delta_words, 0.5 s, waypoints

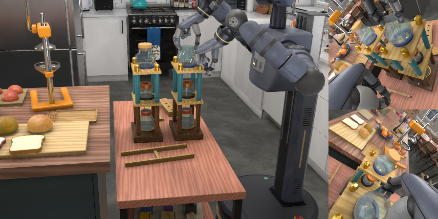R 95 322 1522, 0 100 -1, -100 0 -2, 45, tips 15 16 124, 24 75 125, 6 76 126, -10 43 56, -22 41 51. L 158 378 1352, 0 100 0, 87 0 -50, 0, tips 13 -39 125, 18 -50 125, 6 -43 73, -10 -40 65, -21 -39 59. Base. Camera 699, 0 36 93, 100 0 0

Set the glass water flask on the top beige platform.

R up 9 tipaway 0 open 8t500495500i500505500m500504500r500500500l500500500 L right 0t501497499i499497500m500500500r500500499l501500499
